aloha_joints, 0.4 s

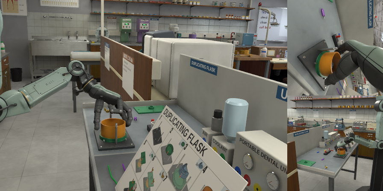R joints 27 -10 122 -40 -83 4, 341 -301 67, -42 -37 -83, 67 -75 -1, 109, tips 20 -8 148, 31 120 150, 8 120 150, -13 49 77. Torso joints 730. Base. Camera -638 -717 465, 93 28 -25, 29 -96 3
[0.474, -0.177, 2.127, -0.691, -1.448, 0.065, 0.95, 0.020, -0.008, 0.148, 0.031, 0.120, 0.150, 0.008, 0.120, 0.150, -0.013, 0.049, 0.077, 0.730, 0.000, 0.000, 0.000]

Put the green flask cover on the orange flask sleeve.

[0.473, -0.161, 2.164, -0.689, -1.489, 0.033, 0.94, 0.020, -0.006, 0.148, 0.031, 0.119, 0.150, 0.008, 0.120, 0.150, -0.014, 0.049, 0.079, 0.730, 0.000, 0.000, 0.000]
